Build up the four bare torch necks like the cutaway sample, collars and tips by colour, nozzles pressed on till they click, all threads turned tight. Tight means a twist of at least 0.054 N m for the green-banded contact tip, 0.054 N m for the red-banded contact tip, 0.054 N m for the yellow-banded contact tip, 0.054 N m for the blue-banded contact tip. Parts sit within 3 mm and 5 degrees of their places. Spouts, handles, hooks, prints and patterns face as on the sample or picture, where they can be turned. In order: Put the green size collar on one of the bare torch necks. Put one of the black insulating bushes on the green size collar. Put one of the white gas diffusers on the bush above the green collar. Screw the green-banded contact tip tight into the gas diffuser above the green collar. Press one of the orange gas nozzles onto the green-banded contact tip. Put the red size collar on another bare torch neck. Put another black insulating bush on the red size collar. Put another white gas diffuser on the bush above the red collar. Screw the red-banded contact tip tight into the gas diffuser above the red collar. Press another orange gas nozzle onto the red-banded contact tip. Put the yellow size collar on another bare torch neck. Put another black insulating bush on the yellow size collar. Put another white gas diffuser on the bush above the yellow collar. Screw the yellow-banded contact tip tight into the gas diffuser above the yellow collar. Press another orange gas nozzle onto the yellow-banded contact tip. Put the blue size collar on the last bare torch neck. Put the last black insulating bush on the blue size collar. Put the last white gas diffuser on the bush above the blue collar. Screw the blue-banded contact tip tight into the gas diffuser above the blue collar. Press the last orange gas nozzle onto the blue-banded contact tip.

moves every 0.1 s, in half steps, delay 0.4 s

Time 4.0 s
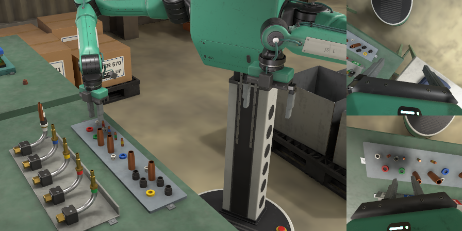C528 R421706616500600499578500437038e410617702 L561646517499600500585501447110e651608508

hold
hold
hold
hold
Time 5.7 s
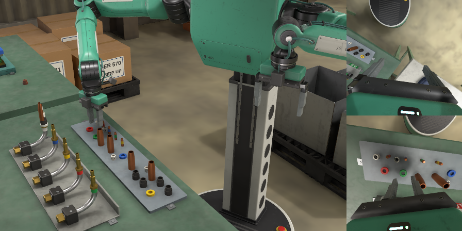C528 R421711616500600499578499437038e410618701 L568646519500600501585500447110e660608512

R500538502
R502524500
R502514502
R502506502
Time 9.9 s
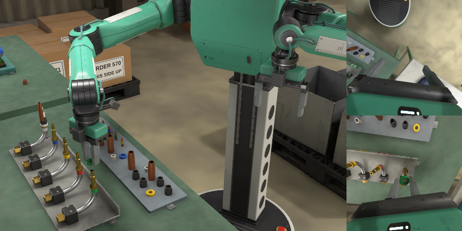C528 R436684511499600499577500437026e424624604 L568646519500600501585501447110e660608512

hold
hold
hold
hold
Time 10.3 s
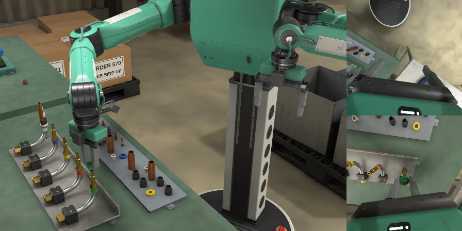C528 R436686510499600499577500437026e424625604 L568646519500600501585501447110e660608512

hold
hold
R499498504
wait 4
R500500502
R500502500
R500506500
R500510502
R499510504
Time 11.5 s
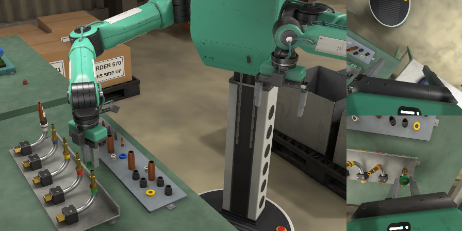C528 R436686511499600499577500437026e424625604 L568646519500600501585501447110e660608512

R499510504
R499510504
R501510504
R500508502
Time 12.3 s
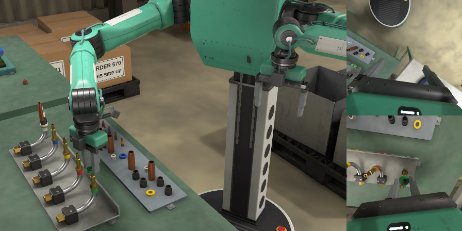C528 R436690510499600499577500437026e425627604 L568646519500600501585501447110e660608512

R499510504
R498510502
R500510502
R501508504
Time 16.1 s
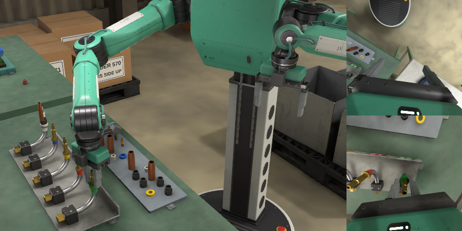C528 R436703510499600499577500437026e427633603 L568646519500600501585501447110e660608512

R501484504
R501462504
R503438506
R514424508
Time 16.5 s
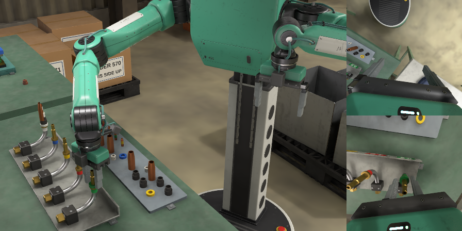C528 R436703510499600499577500437035e427633603 L568646519500600501585501447110e660608512

R529424513
R551448522
R570480526
R581514530
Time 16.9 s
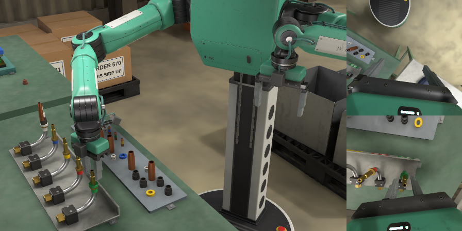C528 R437693511499600499577500437035e425629604 L568646519500600501585501447110e660608512

R585538532
R587550533502500498500
R587552531
R585552534
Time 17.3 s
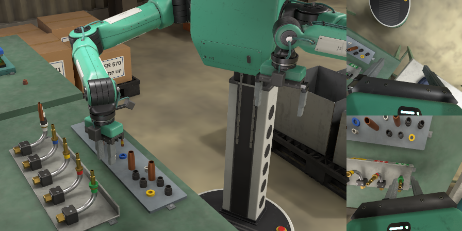C528 R449685515499600498577500437035e423625605 L568646519500600501585501447110e660608512

R585552534
R581554530
R576554529
R563550523
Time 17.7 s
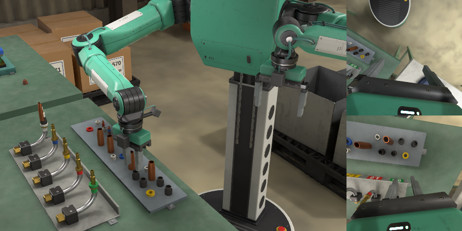C528 R468696521500600499577500437035e425631605 L568646519500600501585501447110e660608512

R548546520
R533538514
R518530509
R507520505
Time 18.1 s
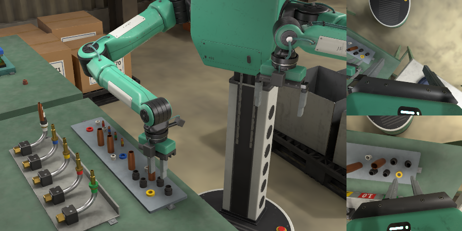C528 R485708527500600499577500437035e430639602 L568646519500600501585501447110e660608512

R501512504
hold
hold
hold
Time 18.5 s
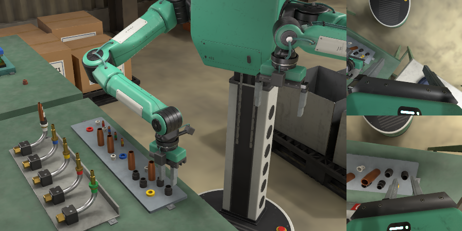C528 R491716529500600499577499437035e433644601 L568646519500600501585501447110e660608512

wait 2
R500510500
R500520500
R500530500500498500500
R498532500
R498528502
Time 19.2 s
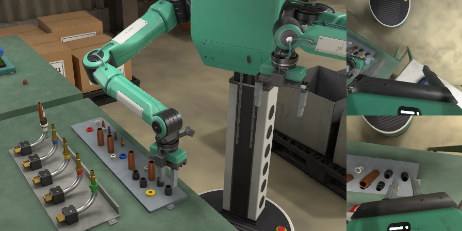C528 R491717529500600499577499437035e434645601 L568646519500600501585501447110e660608512

R500518502
R500508502
hold
hold
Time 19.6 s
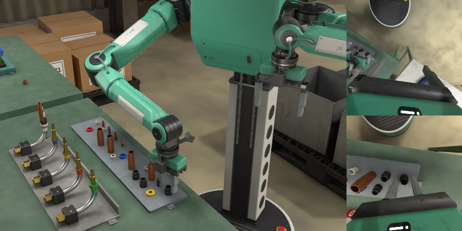C528 R491723528500600499578500437035e435648601 L568646519500600501585501447110e660608512

hold
R500498502500500500464
hold
hold
hold
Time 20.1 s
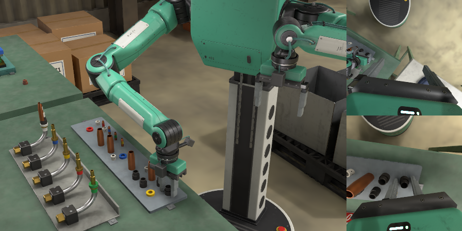C528 R491726528500600499578500437035e436649601 L568646519500600501585501447110e660608512

R498492502
R498482502
R494468501
R486450498
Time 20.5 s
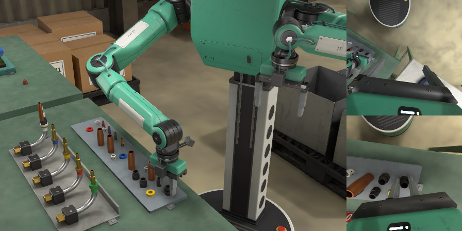C528 R491726528500600500578500437024e436649601 L568646519500600501585501447110e660608512

R468436493
R449428487
R434430481
R423438477
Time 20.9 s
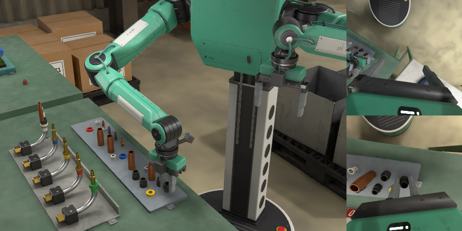C528 R490721528500600499578500437024e435647601 L568646519500600501585501447110e660608512

R418444474
R414448474
R414448473
R414450473
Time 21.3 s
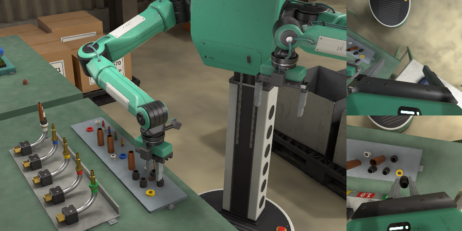C528 R479706524500600499578499437024e430639602 L568646519500600501585501447110e660608512

R414452474
R416454474498502500500
R423462477
R431470480
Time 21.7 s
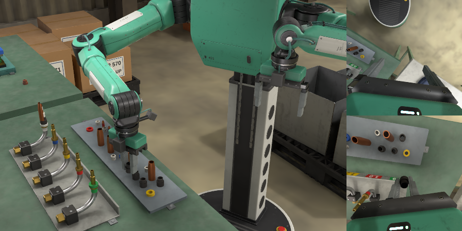C528 R460695518500600500578500437024e425631604 L568646519500600501585501447110e660608512

R449486485
R464500490
R479508496
R492510499
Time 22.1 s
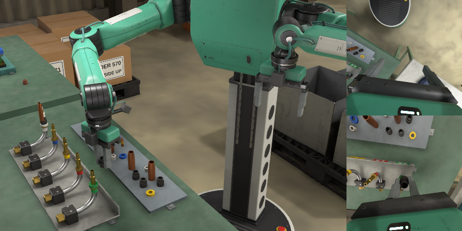C528 R443687512500600499577499437024e424626605 L568646519500600501585501447110e660608512

R498508502
hold
hold
hold
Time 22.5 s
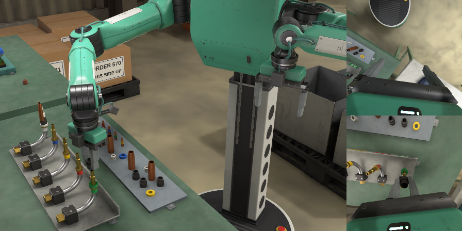C528 R436687510500600499577499437024e424625603 L568646519500600501585501447110e660608512

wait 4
R501498504
R503500504
R503502504
R501506504
R501508504
R501510504
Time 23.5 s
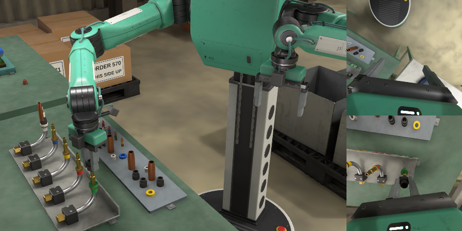C528 R436688510500600499577499437024e424625603 L568646519500600501585501447110e660608512

R500510502
R498510502
R498508502
R501508504
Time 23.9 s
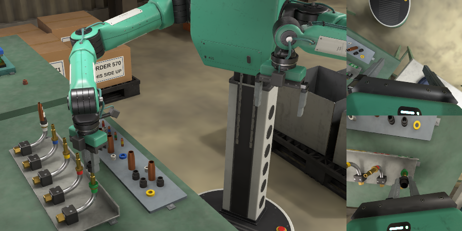C528 R436690510500600499577499437024e425626603 L568646519500600501585501447110e660608512

R501508504
R498508502
R498508502
R501510504
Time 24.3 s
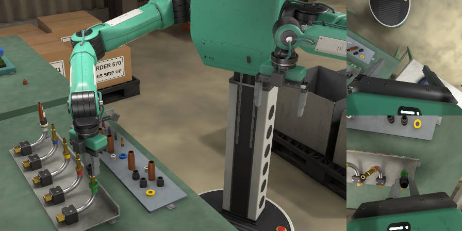C528 R436692510500600499577499437024e425627603 L568646519500600501585501447110e660608512

R501510504
R499512504
R501512504
R501510504
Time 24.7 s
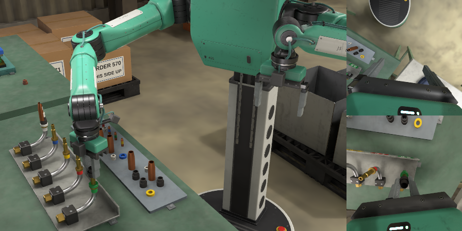C528 R436694510500600499577499437024e425628603 L568646519500600501585501447110e660608512

R501508504
R501510504
R499510504
R499510504
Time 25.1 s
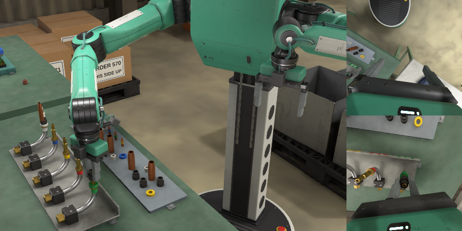C528 R436697510500600499577499437024e426629603 L568646519500600501585501447110e660608512

R501508504
R501508504
R501506504
hold
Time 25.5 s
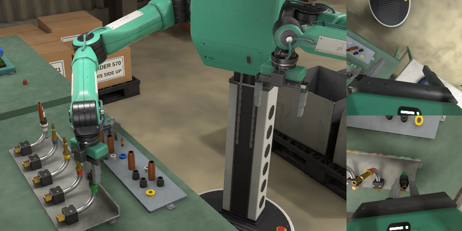C528 R436699510500600499577499437024e426630603 L568646519500600501585501447110e660608512

hold
hold
R501500504500500500510
R499500504500500500509
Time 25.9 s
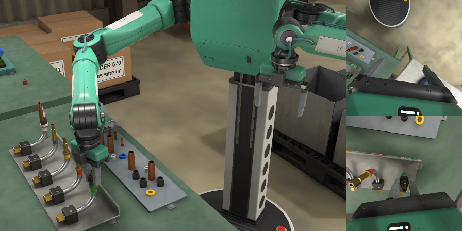C528 R436701510500600499577500437024e426631603 L568646519500600501585501447110e660608512

hold
hold
R500492502
R500482502
R503466506
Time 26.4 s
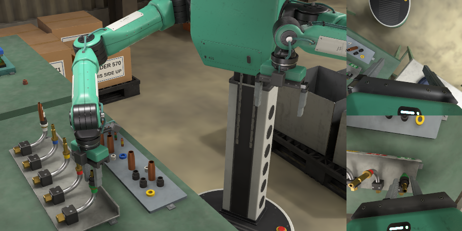C528 R436701510500600499577500437034e427632603 L568646519500600501585501447110e660608512

R506448511
R517450527
R531470547
R544492565500498500500
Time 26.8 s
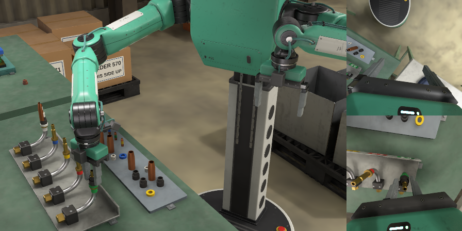C528 R436699510500600499577500437033e426631603 L568646519500600501585501447110e660608512

R554508578500494500500e472518550
R560520585502492500500
R562522589502494500500
R562520589502494500500
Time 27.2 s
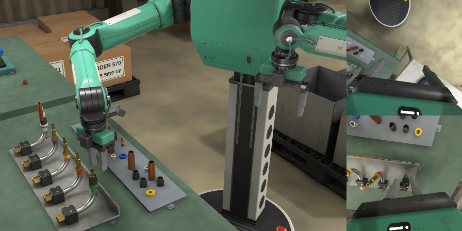C528 R441691517500600499577500437033e422627608 L568646519500600501585501447110e660608512

R562522589502494498500
R562522587500494498500
R562522587500492500500
R554530576500492500500
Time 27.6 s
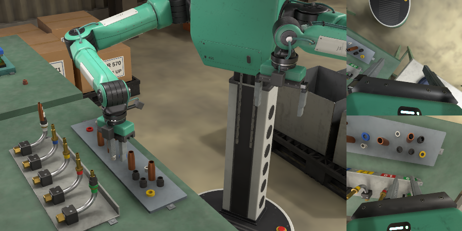C528 R454695535499600499580500441033e416630618 L568646519500600501585501447110e660608512

R541548562502494500500
R528560542502496498500
R514566520
R503558506500498500500
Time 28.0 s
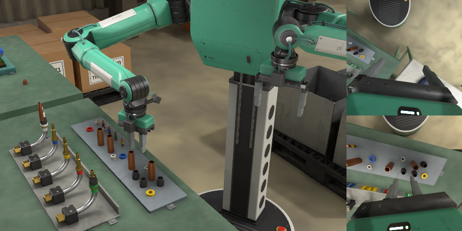C528 R467700553499600499584500445033e413634627 L568646519500600501585501447110e660608512

R500544502
R500528502
R500514502
R500506502
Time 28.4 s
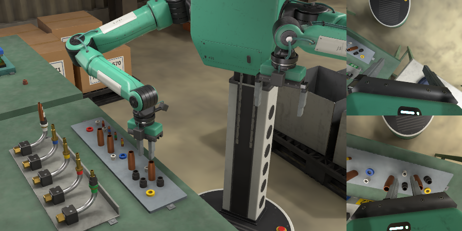C528 R472713560500600499585500447033e413640630 L568646519500600501585501447110e660608512

hold
hold
hold
hold
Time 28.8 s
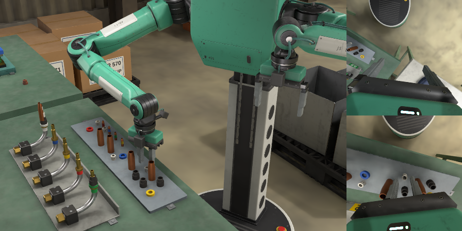C528 R472719559500600499585500448033e415644630 L568646519500600501585501447110e660608512

hold
R500508502
R500516500
R500522500
R500524500
R500522502
R500514502
